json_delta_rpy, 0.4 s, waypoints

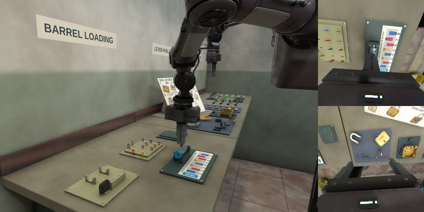R 417 -316 286, 0 0 -100, 0 -100 0, 110. L 401 206 74, 0 0 -100, -100 2 0, 2. Base. Camera 185 856 325, 42 -89 -19, -90 -43 3

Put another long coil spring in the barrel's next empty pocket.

{"right": {"position": {"x": 0.2, "y": -0.8, "z": -0.3}, "rotation": {"roll": 0.0, "pitch": -0.1, "yaw": 0.0}}, "left": {"position": {"x": -0.1, "y": 0.1, "z": -3.6}, "rotation": {"roll": -0.2, "pitch": -0.4, "yaw": 0.0}, "grip": 0.00}, "base": {"forward": -0.1, "left": -0.4, "turn_left": 0.0}}
